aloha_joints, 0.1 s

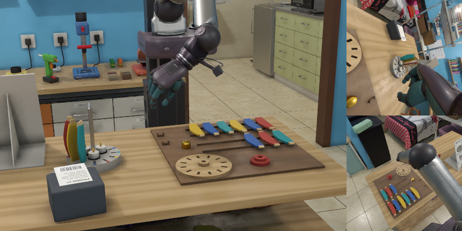R joints -9 58 -16 75 -39 58 77, 598 -147 156, -40 -23 -89, 47 -88 2, 14, tips 15 26 124, 15 68 126, 6 43 74, -10 40 66, -21 39 59. Torso joints 829. Base. Camera 1966 -395 561, -93 20 -30, 21 98 -3
[-0.155, 1.007, -0.275, 1.307, -0.682, 1.015, 1.344, 0.15, 0.015, 0.026, 0.124, 0.015, 0.068, 0.126, 0.006, 0.043, 0.074, -0.010, 0.040, 0.066, -0.021, 0.039, 0.059, 0.829, 0.000, 0.000, 0.000]

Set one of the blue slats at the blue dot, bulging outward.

[-0.251, 1.104, -0.242, 1.210, -0.555, 1.249, 1.491, 0.14, 0.015, 0.026, 0.124, 0.014, 0.068, 0.126, 0.006, 0.043, 0.073, -0.010, 0.040, 0.066, -0.021, 0.039, 0.060, 0.830, 0.000, 0.000, 0.000]
